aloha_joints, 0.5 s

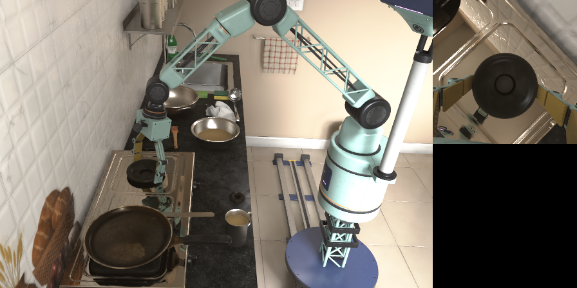R joints -13 45 89 8 37 146, 923 232 140, 15 12 -98, 64 -77 0, 152. Torso joints 153. Base. Camera 661 1489 1083, 0 -84 -54, -100 -2 4
[-0.222, 0.791, 1.545, 0.147, 0.637, 2.556, 0.86, 0.153, 0.000, 0.000, 0.000]

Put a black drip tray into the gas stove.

[-0.222, 0.794, 1.544, 0.147, 0.637, 2.555, 0.93, 0.153, 0.000, 0.000, 0.000]
